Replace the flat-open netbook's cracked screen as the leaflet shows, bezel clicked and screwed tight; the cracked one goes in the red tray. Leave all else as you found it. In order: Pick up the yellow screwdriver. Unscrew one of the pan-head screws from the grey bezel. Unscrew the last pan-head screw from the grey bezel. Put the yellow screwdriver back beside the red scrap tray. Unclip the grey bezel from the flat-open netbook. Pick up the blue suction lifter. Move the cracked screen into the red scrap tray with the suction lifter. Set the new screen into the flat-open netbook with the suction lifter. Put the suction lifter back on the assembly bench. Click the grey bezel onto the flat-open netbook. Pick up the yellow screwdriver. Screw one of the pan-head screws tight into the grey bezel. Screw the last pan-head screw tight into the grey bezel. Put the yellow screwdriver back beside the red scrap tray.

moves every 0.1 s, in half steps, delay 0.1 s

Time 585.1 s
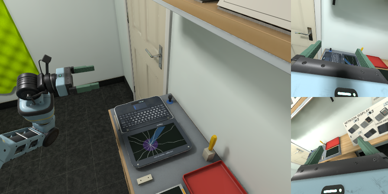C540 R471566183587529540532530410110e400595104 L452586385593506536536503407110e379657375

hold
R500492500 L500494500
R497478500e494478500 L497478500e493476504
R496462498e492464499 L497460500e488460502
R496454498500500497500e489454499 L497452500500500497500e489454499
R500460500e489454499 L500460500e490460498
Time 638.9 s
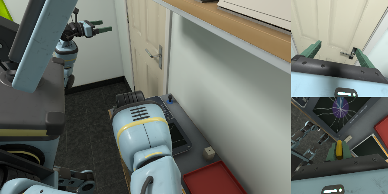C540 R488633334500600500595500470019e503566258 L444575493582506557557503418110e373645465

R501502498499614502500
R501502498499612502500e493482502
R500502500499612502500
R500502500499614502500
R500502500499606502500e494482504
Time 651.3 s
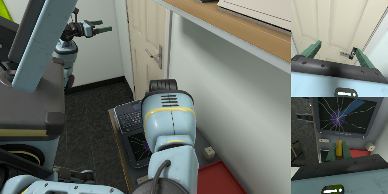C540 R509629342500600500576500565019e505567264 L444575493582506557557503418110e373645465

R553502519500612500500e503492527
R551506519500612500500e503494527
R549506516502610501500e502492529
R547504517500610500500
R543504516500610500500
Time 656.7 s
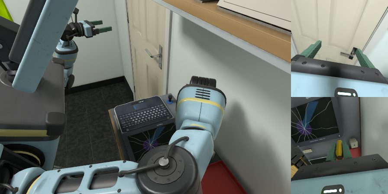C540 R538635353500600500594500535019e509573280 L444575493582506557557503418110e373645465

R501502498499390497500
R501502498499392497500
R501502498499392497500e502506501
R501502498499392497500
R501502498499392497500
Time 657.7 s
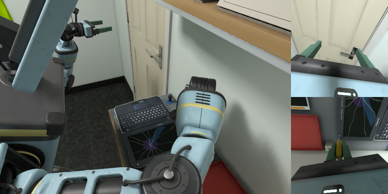C540 R538635353500600500441500581019e509578279 L444575493582506557557503418110e373645465

R500494500498506499500
R500488500498518499500
R499488502500554500500e497480503
R499494504501592503500
R501498503501608503500
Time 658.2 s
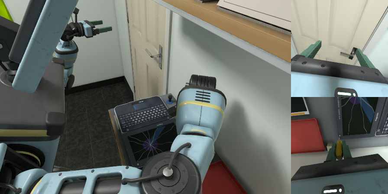C540 R538633352500600500459500591019e509576280 L444575493582506557557503418110e373645465

R501502503499612502500
R501500503499614502500
R499498502502612501500e497486503
R502498501502614501500
R502498501501614503500
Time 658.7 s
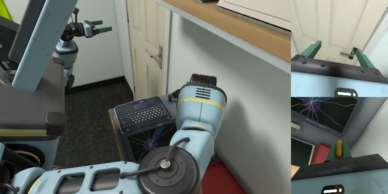C540 R538633353500600500559500581019e509573281 L444575493582506557557503418110e373645465

R501502498499612502500e497488503
R503500499499614502500
R502498501501612503500
R503498499499612502500e495484502
R501500498499614502500
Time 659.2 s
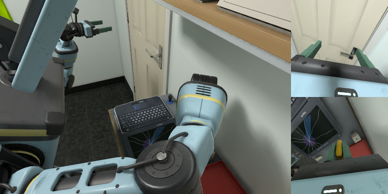C540 R539633353500600500599500486019e508570281 L444575493582506557557503418110e373645465

R500500500500614500500
R498500499499612502500
R501500498499614502500e493480506
R501502498499612502500
R499500497499614502500
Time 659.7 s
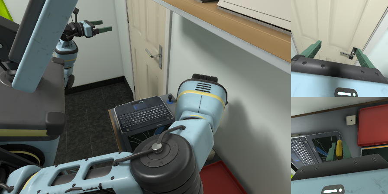C540 R539633353500600500544500410019e507566282 L444575493582506557557503418110e373645465

R498502499501614503500
R498502499501612503500
R498502499499614502500e492478510
R498502499499604502500
R499502502500564500500
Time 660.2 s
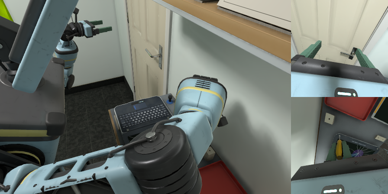C540 R538634352500600500441500419019e505561284 L444575493582506557557503418110e373645465

hold
R500500500500504500500
hold
hold
R500504500
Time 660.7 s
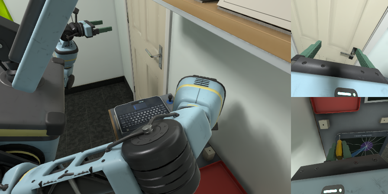C540 R538634352500600500414500449019e504560284 L444575493582506557557503418110e373645465

R500508500
hold
hold
R500502500500452500500
R503502499501402498500
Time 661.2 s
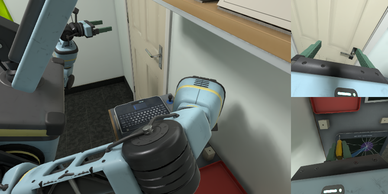C540 R538635352500600500414500448019e504560284 L444575493582506557557503418110e373645465

R503502499501388498500
R502502501501386498500e506516496
R502502501499386497500
R502502501499384497500
R502502501501384498500
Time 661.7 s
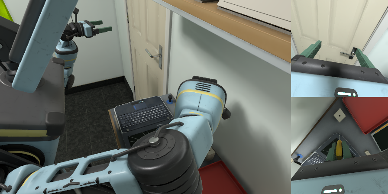C540 R538635352499600500487500401019e506565283 L444575493582506557557503418110e373645465

R502502501501386498500e504514495
R502502501501386498500
R502502501501386496500
R502502501501386496500
R501502503501386498500e501510496
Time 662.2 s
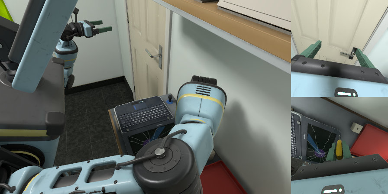C540 R538635353499600500582500443019e508570281 L444575493582506557557503418110e373645465

R501502503501386498500
R499502502501384496500
R500502500501386496500
R500502500501388498500e501508496
R500502500501386498500
